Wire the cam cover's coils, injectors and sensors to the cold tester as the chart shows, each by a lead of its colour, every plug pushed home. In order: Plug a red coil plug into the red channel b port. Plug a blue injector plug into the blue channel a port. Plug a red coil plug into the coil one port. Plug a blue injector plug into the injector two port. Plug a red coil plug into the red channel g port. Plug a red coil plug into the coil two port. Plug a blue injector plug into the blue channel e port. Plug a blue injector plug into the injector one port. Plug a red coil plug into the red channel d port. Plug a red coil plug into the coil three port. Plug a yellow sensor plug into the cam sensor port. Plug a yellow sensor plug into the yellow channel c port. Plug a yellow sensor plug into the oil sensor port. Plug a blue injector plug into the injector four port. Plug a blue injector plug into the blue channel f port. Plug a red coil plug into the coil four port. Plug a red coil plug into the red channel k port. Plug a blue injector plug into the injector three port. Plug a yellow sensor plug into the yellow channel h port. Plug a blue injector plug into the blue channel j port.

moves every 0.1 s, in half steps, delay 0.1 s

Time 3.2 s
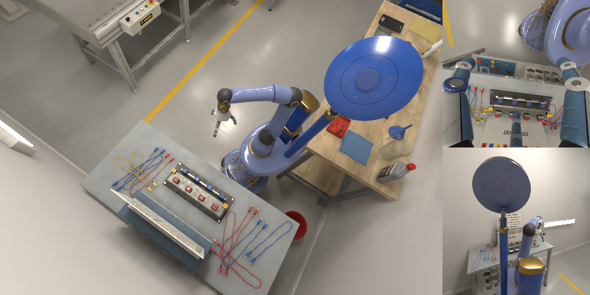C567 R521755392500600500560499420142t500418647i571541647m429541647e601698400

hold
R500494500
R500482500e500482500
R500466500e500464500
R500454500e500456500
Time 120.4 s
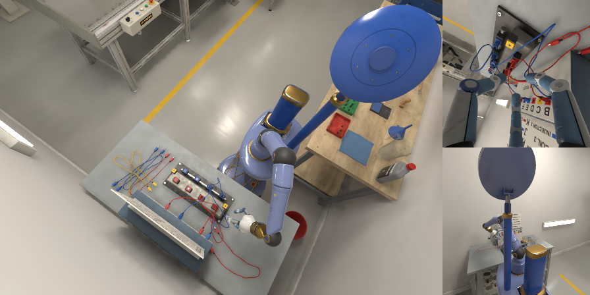C567 R538773266445576535448502414040t500472646i524514647m476514647e581695321

R485548446530460478500
R483556450530460476500
R481560458530460476500
R478564464528460474500
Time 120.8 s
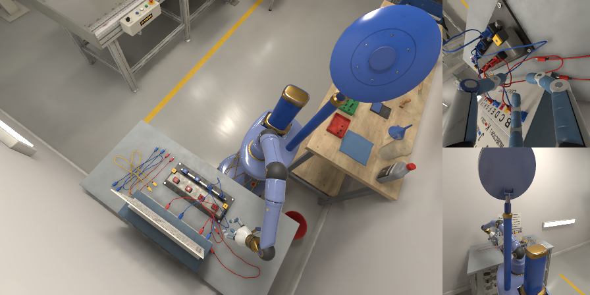C567 R535783255449577538478531407040t500472646i524514647m476514647e576708309

R478566470528460474500
R478568476526462472500
R480568482524462472500
R482564486522464474500
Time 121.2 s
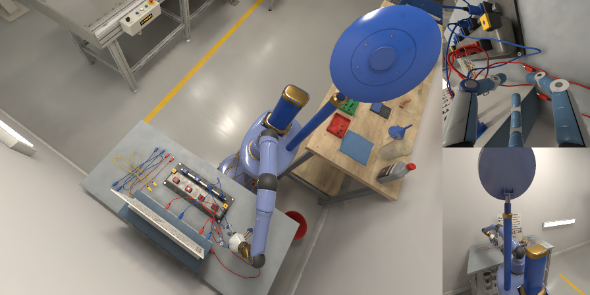C567 R531798248454579540513551415040t500472646i524514647m476514647e570722300

R486554492518470478500
R488546498514478484500
R490544502508486490500
R492542502502492494500
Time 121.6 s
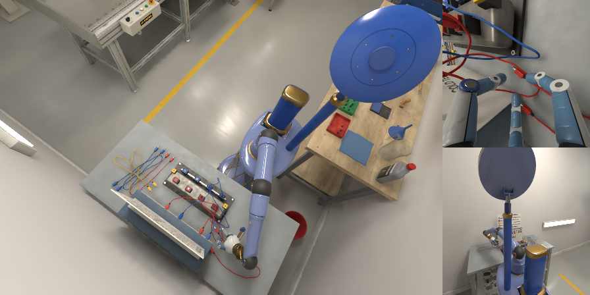C567 R528810247457580542537558428040t500472646i524514647m476514647e566733297

R496526502
R498508502500500500500
hold
hold
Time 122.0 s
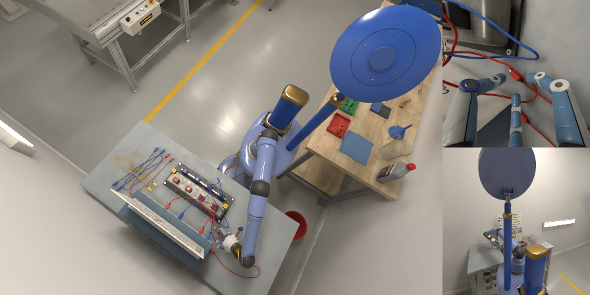C567 R527814247458580542540558429040t500472646i524514647m476514647e565736296

R496496498t500502500i497498500m503499500
R492494496t500508500i492496500m508496500
R488496496t500512500i489494500m511494500
R486498500t500512500i490494500m511494500
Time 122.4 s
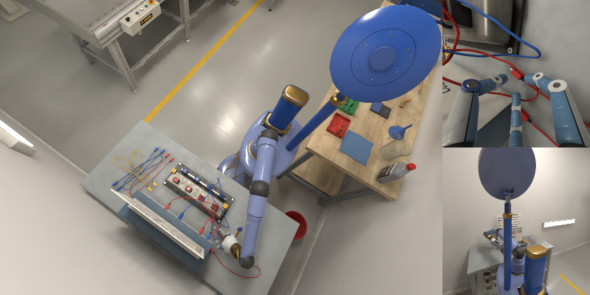C567 R526814246458580542540558429031t500476647i520511647m480512647e565737296

R486498510500498502500t500503499i495497498m505497498
R486498518t500511494i484491491m515491491
R486504520t500501500i498499499m501499499
R486512518t500508497i490494495m510494495
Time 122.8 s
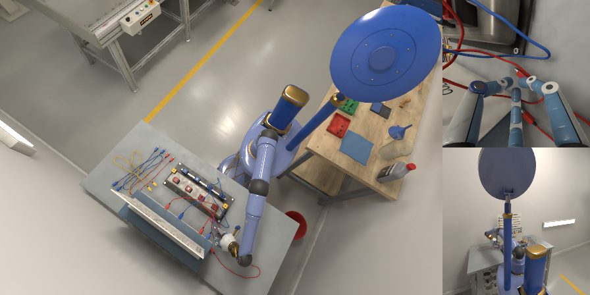C567 R523814249457580541540558429004t500488644i507504643m492504643e564735297

R492518512t500512494i485491490m516491490
R498518504t500518490i479488484m522488484
R500516500t500496503i503503503m497503503
R500512500t500502499i495498497m505499498
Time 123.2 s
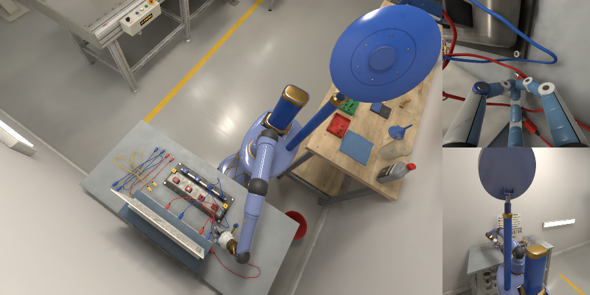C567 R521817251457580541540558429000t500492643i505502642m494502642e562734298

Rt500496503i506504504m495504504
Rt500497502
hold
R500500500i502502501
